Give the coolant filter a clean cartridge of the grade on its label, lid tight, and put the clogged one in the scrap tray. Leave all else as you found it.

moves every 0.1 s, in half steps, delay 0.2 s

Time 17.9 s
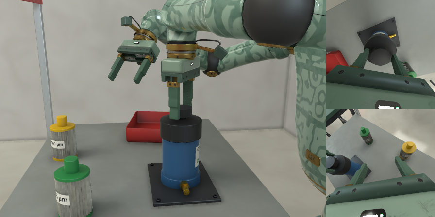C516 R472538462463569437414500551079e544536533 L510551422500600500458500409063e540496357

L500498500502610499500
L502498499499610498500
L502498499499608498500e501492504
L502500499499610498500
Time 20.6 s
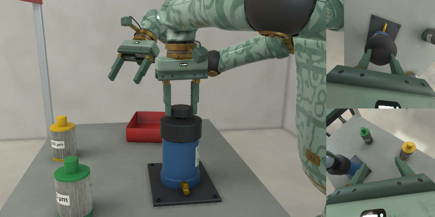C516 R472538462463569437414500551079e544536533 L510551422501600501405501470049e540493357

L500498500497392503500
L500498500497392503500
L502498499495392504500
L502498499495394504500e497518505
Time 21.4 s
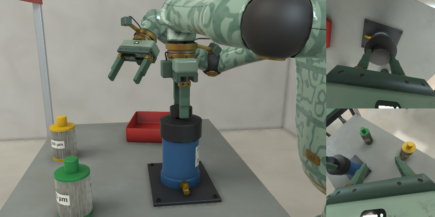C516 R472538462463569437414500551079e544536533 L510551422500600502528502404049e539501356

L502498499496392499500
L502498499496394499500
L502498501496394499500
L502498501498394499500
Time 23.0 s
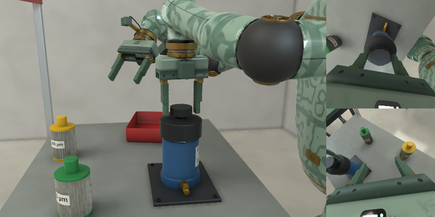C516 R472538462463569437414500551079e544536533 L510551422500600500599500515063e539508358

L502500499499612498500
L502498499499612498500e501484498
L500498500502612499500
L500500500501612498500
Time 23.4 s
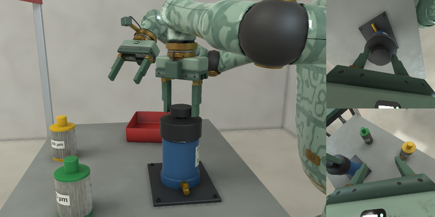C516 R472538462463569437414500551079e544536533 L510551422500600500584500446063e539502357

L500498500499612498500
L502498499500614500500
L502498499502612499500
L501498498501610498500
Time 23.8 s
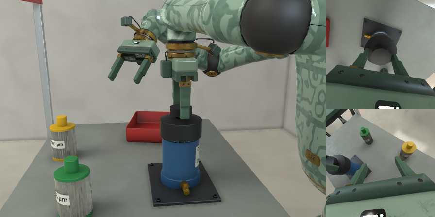C516 R472538462463569437414500551079e544536533 L510551422500600500509500400063e539498357

L499498498499612498500
L500498500499614498500
L502498501499612498500
L502500499501612498500e502492499
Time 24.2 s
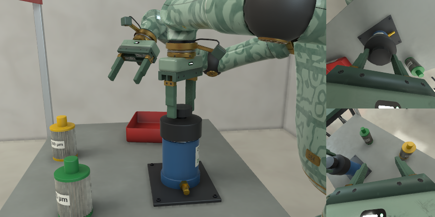C516 R472538462463569437414500551079e544536533 L510551422500600500433500425063e540494357

L502498499501612498500
L502500499501612498500
L500500500500612500500
L500498500500612500500
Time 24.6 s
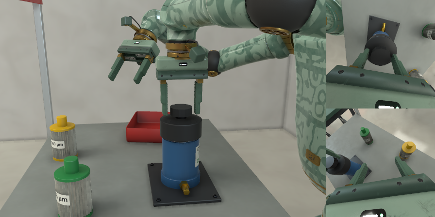C516 R472538462463569437414500551079e544536533 L510551422500600500400500498063e541491357

L500498500499612498500
L502498499499612498500
L502498499499608498500
L502498499499592498500
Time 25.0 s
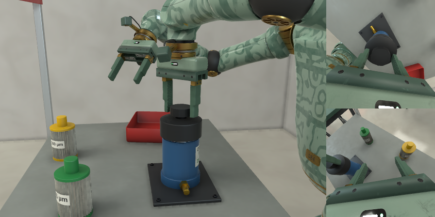C516 R472538462463569437414500551079e544536533 L510551422500600500430500571063e541488358

L502500499501570498500
L500500500499540498500e499506498
L500498500500514500474
L502498499500502500500
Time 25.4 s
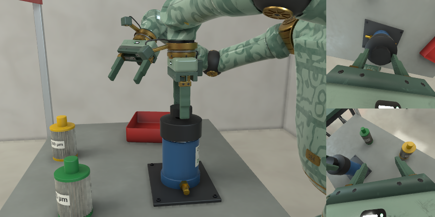C516 R472538462463569437414500551079e544536533 L510551422500600500489500599063e542486359

L502500499500500500500
hold
hold
hold
hold
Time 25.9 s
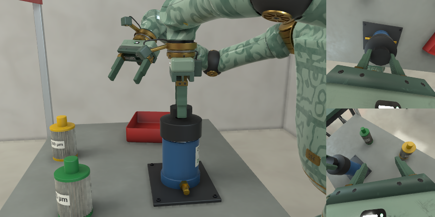C516 R472538462463569437414500551079e544536533 L510551422500600500496500600049e541487359

L502498499500476500500
L502496499500450500500
L502496499501422502500
L502494499499402502500
L502494499499394502500
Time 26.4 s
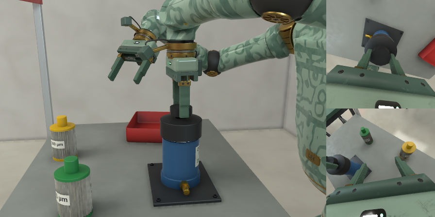C516 R472538462463569437414500551079e544536533 L510551422501600500472500596049e541488358

L502492499499392502500
L502492499499390502500
L502490499497392505500
L502490499497392505500
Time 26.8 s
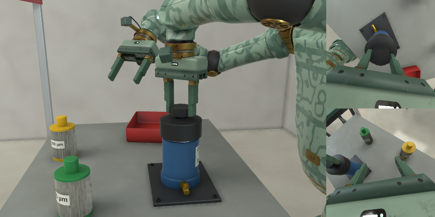C516 R472538462463569437414500551079e544536533 L510551422501600501418500557049e541489358

L502490499497392503500
L502490499499392504500
L500490500497392505500e498514499
L500490500497392505500e496516501
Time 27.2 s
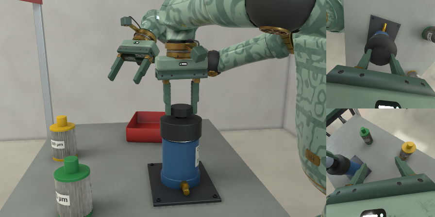C516 R472538462463569437414500551079e544536533 L510551422501600501404501473049e541491357

L500490500497390505500e498512501
L500490500497390503500e500506500
L500490500497392503500
L500490500497394503500
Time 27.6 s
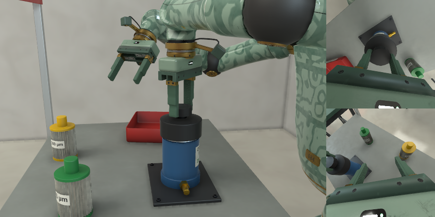C516 R472538462463569437414500551079e544536533 L510551422501600501452502412049e540496357

L500490500495390504500
L500490500495390504500
L500490500495392504500
L502490499494394502500
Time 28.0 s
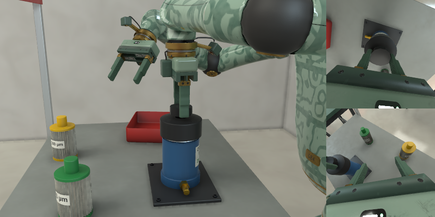C516 R472538462463569437414500551079e544536533 L510551422501600502528502404049e539499356

L502490499496390501500
L502490499496390501500e497516511
L502490499496396501500e497516511
L502490501496410501500e498512509
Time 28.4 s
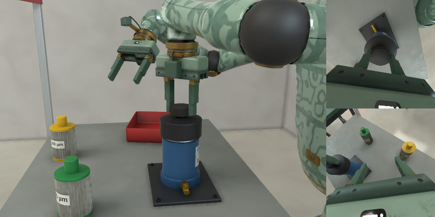C516 R472538462463569437414500551079e544536533 L510551422500600501588501452049e539502356

L502490501498432499500
L504492501498464499500
L502500499
L502500499
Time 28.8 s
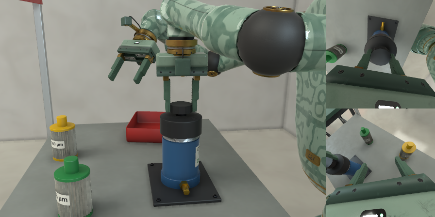C516 R472538462463569437414500551079e544536533 L510549422500600500600500508049e539506358

L502498499500500500500
hold
L502496499
L502486499
R504498499 L502472499
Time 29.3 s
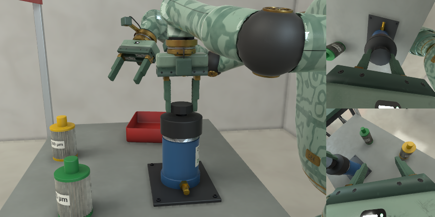C516 R472538462463569437414500551079e544536533 L510549422500600500599500510049e539506358

R514498490498498501500 L502452499
R529500477498494501497 L503438497
R550502458500488500500 L513434480500498500500
R570502442500484500497 L522438456500494500500
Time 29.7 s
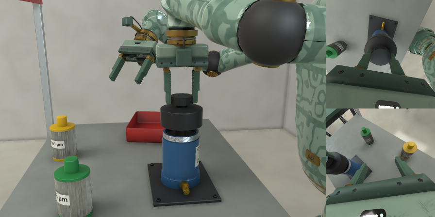C516 R473538461463568437414500550079e544537533 L510544422500600500599500510049e539502358

R584502430500478500500e500520487 L533460428500490500500
R589502426499474498500 L542484410500490500500
R588502424499472498500 L548502402499490498500
R589504426499474498497 L548506400499488498500
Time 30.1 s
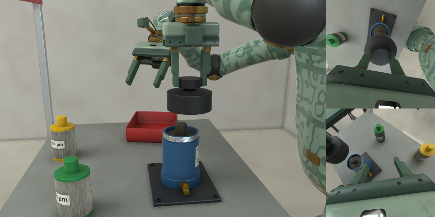C516 R486539451470568433409500541073e545540533 L514533414500600500599500514049e541496350

R582506432500476500500 L547504405499490498500
R571508437500480500500 L543502412498492499500
R551514445498484501500 L533502436498494499500
R533520455498488499500 L523502458
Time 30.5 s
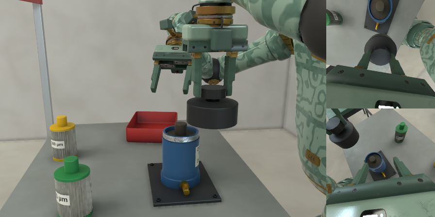C516 R506540434484568429402500522070e543543528 L525534392500600500598500522049e548498330

R516520468 L513502480
R506514479500498500500 L504500493
R502510487
R502506493
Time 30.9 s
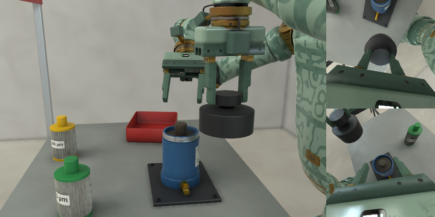C516 R512544426489568427401500515070e541546523 L529534384500600499597500524049e554499321

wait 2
R500498500
hold
R500500500500500500496
R499508498
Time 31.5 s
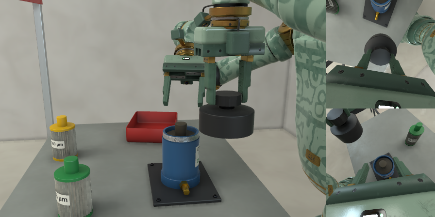C516 R512545425489568427401500515070e541547521 L529534384500600499597500524049e554499321

R498520494500500500490
R499534488e509522489
R497544484502500499494e513526486
R498542486
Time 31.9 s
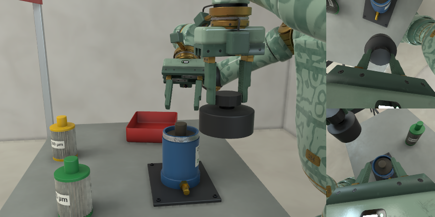C516 R512548424489568427401500515056e542548521 L529534384500600499597500524049e554499321

R499534490
R500524492
R500516494
R499508498
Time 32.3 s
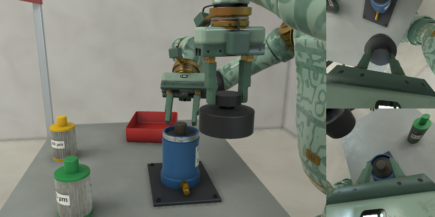C516 R511556421489568428401500515050e544552519 L529534384500600499597500524049e554499321

R500502500500498500460
R500498500500500500460
R502498499500500500468
hold
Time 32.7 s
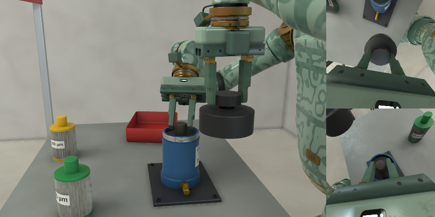C516 R511558420490568428401500515033e545553518 L529534384500600499597500524049e554499321

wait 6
R502498501
hold
hold
hold
R502480499
R502458499
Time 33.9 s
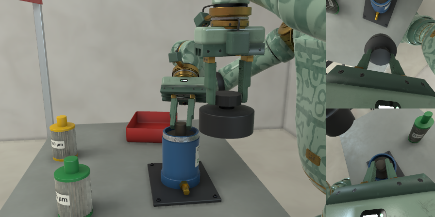C516 R511558420490568428401500515027e545553518 L529534384500600499597500524049e554499321

R502436499
R500422500
R500414500
R502412499
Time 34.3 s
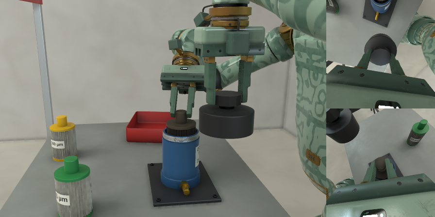C516 R511551420490568428401501515027e541549518 L529534384500600499597500524049e554499321

R500410500e468454482
R500410506498502501500
R493426533498508501500
R487446569501516502500
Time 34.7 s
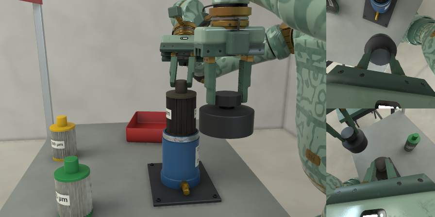C516 R511531421490569428401501515027e534539515 L529534384500600499597500524049e554499321

R482476595500520500500
R479500606500524500500 L502496501
R478514611500528500500e559516581
R477516613500530500500e564516577
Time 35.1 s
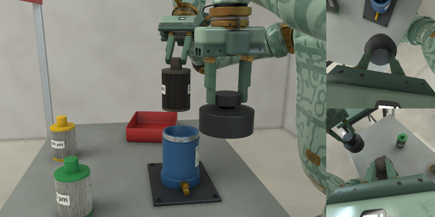C516 R508522433482568429403500524027e535532523 L529534384500600499597500524049e554499321

R477516613500530500500
R478518615500532500500
R478516615502532499500
R478516615502534499500e577494557
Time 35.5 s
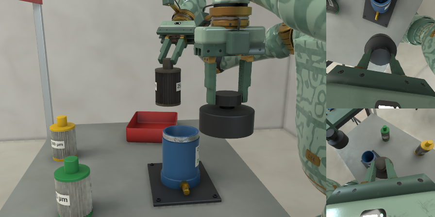C516 R503525456468568434410500544027e548535539 L529534384500600499597500524049e554499321

R478516615502534499500e575494549
R478518615501532502500e575494543
R479524613500530500500e573496537
R480532608502530499500e566502526
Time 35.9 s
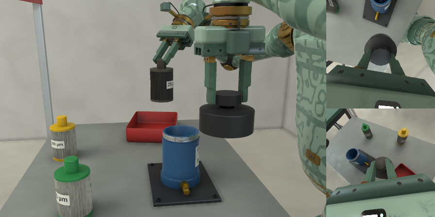C516 R497529482452568445425500566027e564534552 L529534384500600499597500524049e554499321

R482544595502526499500e556516515
R485554577502522499500e545528503
R491560555502516499500e536538496
R495556533502512499500
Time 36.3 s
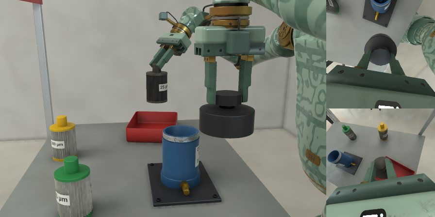C516 R492536503442568455439501579027e577535557 L529534384500600499597500524049e554499321

R499544517500508500500
R500530508
R502518501
R502510499
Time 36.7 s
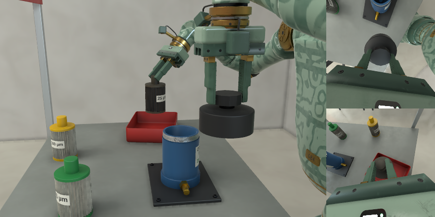C516 R491546509439568459445500583027e583542556 L529534384500600499597500524049e554499321

R502504499
hold
hold
R500514500
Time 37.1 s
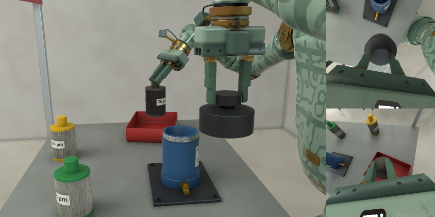C516 R491548509439568459445500583027e585543556 L529534384500600499597500524049e554499321

R500532500
R502550499
R502560499
R502554499
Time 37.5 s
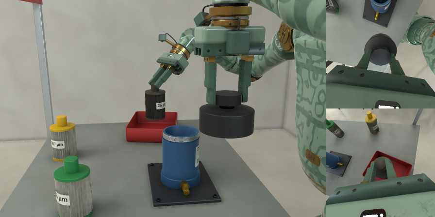C516 R491553509439568459445500583027e585545555 L529534384500600499597500524049e554499321

R502542501
R502528501
R504520499
hold
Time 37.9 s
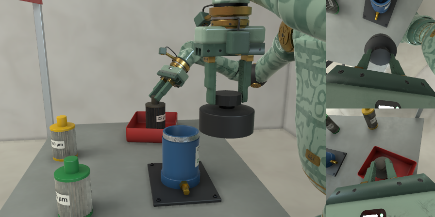C516 R491564509439568459445500583027e589551552 L529534384500600499597500524049e554499321

R502506499
hold
hold
R500498500500500500500
hold
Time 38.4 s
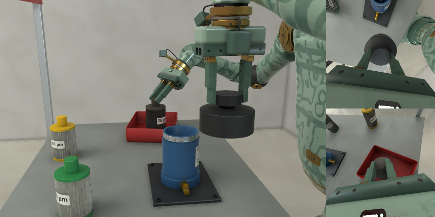C516 R491565509438567459445500583027e590552552 L529534384500600499597500524049e554499321

hold
hold
R502502499499500498528
R502504499501498498500
hold
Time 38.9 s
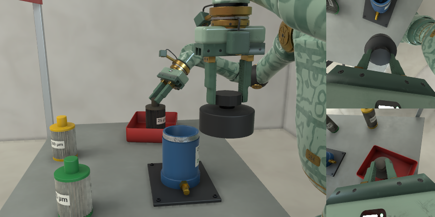C516 R491565509438568459445500583032e590552552 L529534384500600499597500524049e554499321

R502496499500500500500
R502480501
R502462499
R499432496
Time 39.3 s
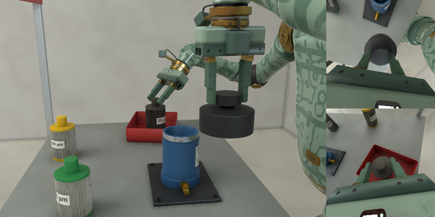C516 R491565509439568459444500583055e589551552 L529534384500600499597500524049e554499321

R497412488500500500504
R488420458
R480448425499500502500e435480492
R472474404e426502474
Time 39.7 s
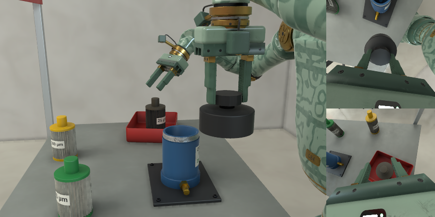C516 R491553508439568459445500583059e585545555 L529534384500600499597500524049e554499321

R468490393e419516459
R467496389497500503500e418522447
R469498386497500505504e419526438
R471500388e421524431
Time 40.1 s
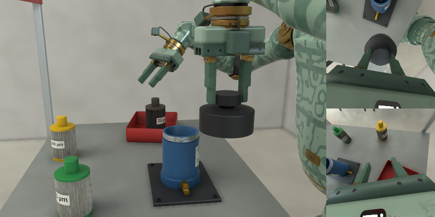C516 R485546487439568459445500583059e570543551 L529534384500600499597500524049e554499321

R469500386e423512431
R469498386497498503500e428490440
R469498388497498505503e432474447
R469500388e434466444
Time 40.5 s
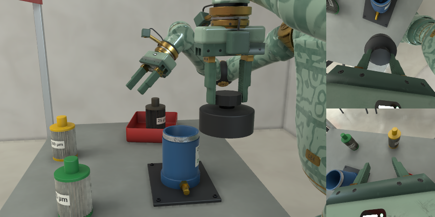C516 R478546464437566459445500583063e554546537 L529534384500600499597500524049e554499321

R469498388499500504500e436462440
R469498388497500505500e439460435
R470498390e444458431
R469498388497500503500e446454424
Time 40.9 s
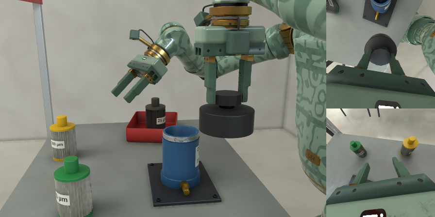C516 R472546441436564458445500583066e539539525 L529534384500600499597500524049e554499321

R469496386497500505504e453450418
R469498388e460448414
R470498390499498502500e467446410
R474500397499498502500e473448410
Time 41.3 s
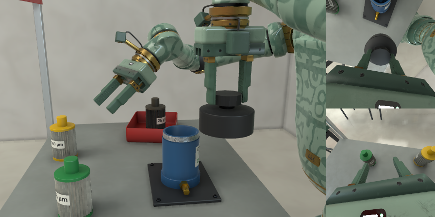C516 R465546418435562457445500583070e529530509 L529534384500600499597500524049e554499321

R474502404e482452411
R480516425499500502500e493480427
R488528445e503506445
R495532468499498502500e503514468
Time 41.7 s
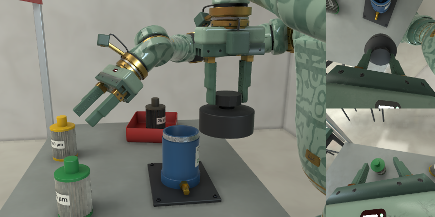C516 R459546397434562456444500583070e523519491 L529534384500600499597500524049e554499321

R499528484e502508485
R503520495e501502496
R501510498e499498498
R502504499e499498498
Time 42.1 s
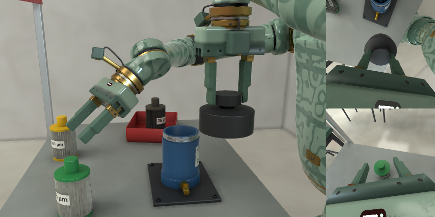C516 R458552392434561456444500583070e523520483 L529534384500600499597500524049e554499321

hold
hold
hold
R499508496500500500496
R497520490500500500487
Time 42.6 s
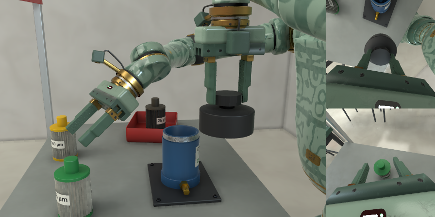C516 R458554391434561456444500583070e523519483 L529534384500600499597500524049e554499321

R494534487
R490542486498500501494
R490542488
R493534492
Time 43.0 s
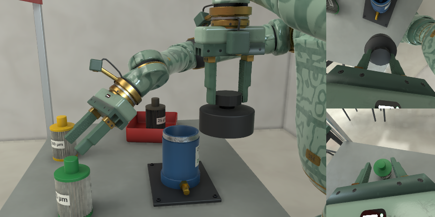C516 R457559389434561456444500583051e524522480 L529534384500600499597500524049e554499321

R496524493
R497514497501500502500
R498508501
R500502500500500500460
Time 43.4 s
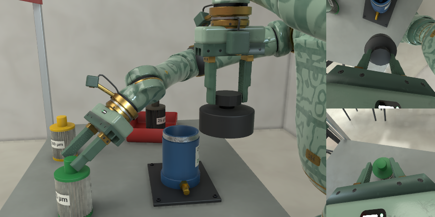C516 R455566387434560455444500583051e525526476 L529534384500600499597500524049e554499321

R502498499500500500460
R502496499500500500460
R500498500500500500490
R500498500500500500490
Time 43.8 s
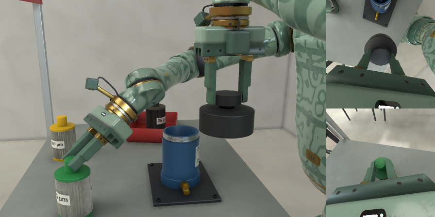C516 R455566387434560455444500583027e526527476 L529534384500600499597500524049e554499321

R502498499500500500490
hold
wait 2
R501482502
R501464502
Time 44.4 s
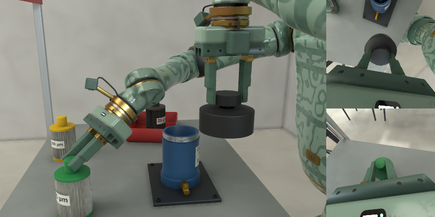C516 R455567387434561455444500583027e526527475 L529534384500600499597500524049e554499321

R502436499
R504414499500498500500
R507398502500490500500
R514396506500480500500
